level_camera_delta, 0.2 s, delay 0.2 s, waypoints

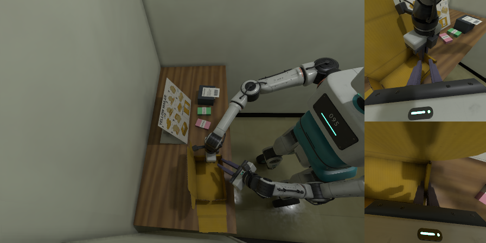R 30 1039 339, -13 99 0, -1 0 100, 9. L 107 945 279, -55 60 58, 67 -9 74, 24. Base. Camera 1061, -9 86 50, 99 11 0

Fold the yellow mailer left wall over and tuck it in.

R499503566500500500495 L477497452489472484500 B500500500
